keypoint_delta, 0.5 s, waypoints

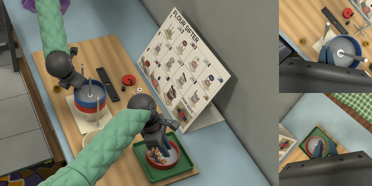R 181 1211 872, 46 88 -9, -19 0 -98, 20. L -139 1244 1174, 23 88 40, 86 1 -52, 2. Base. Camera 1369, 6 73 68, 100 -7 0

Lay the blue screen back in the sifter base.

R500500500501500500501501500 L499503500516500491486500510
